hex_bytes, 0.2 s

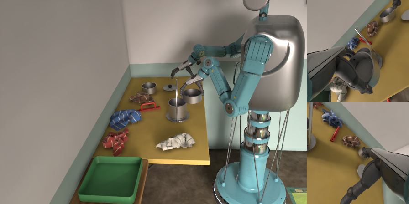R 153 728 1611, 0 100 0, -98 0 21, 96, tips 16 -32 110, 21 126 110, 4 126 112. L 174 709 1338, 0 100 -1, 99 0 -11, 96, tips 15 13 122, 21 -109 121, 4 -107 125. Base. Camera 865, -4 48 87, 100 8 0

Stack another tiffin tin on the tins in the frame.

8008008008008008000008008008008008008008008008008626EA8108008008000D5800800800800800800800800800800800800
